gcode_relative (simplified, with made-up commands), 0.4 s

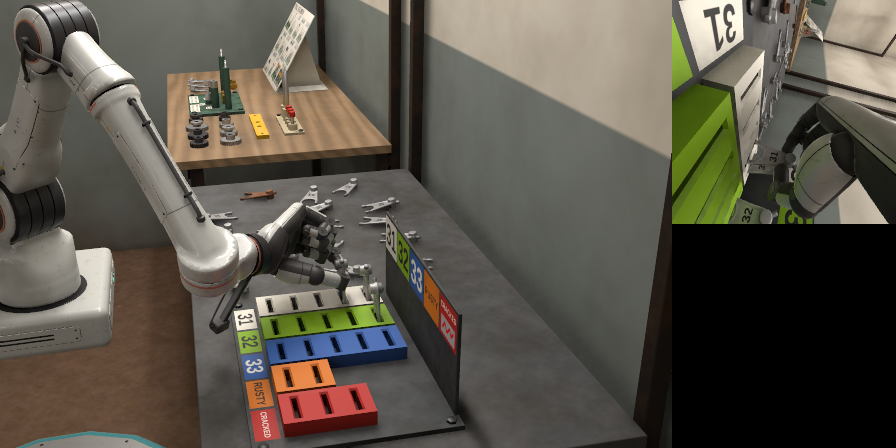R 597 -234 83, 92 -2 -39, 7 99 11, 7, tips 25 45 154, 25 84 156, 9 64 89, -15 61 80, -31 60 72. Base. Camera 311 -1409 665, 20 90 -38, 97 -23 -2

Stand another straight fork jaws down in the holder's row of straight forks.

G91 G1 X0.7 Y-0.4 Z-10.0 A0.0 B0.0 C0.0 S0.0
